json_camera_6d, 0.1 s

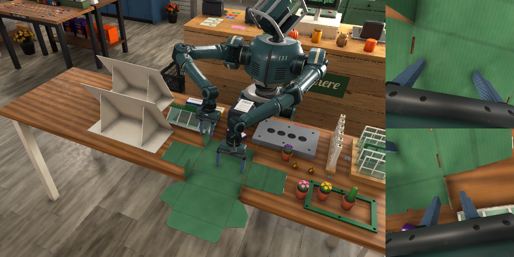R 67 20 1424, -7 89 46, -92 -23 31, 40. L 166 173 1308, -8 90 44, -93 -23 30, 100. Base. Camera 960, 0 -79 -62
{"right": {"position": [0.067, 0.020, 1.424], "rotation": [-0.375, 0.402, -0.835, -0.924, -0.228, 0.305], "gripper": 0.040}, "left": {"position": [0.166, 0.173, 1.308], "rotation": [-0.369, 0.379, -0.849, -0.926, -0.231, 0.300], "gripper": 0.100}, "base": [0.000, 0.000, 0.000]}

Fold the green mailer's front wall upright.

{"right": {"position": [0.065, 0.026, 1.425], "rotation": [-0.376, 0.401, -0.835, -0.924, -0.227, 0.307], "gripper": 0.040}, "left": {"position": [0.166, 0.180, 1.312], "rotation": [-0.368, 0.378, -0.849, -0.926, -0.229, 0.300], "gripper": 0.100}, "base": [0.000, 0.000, 0.000]}
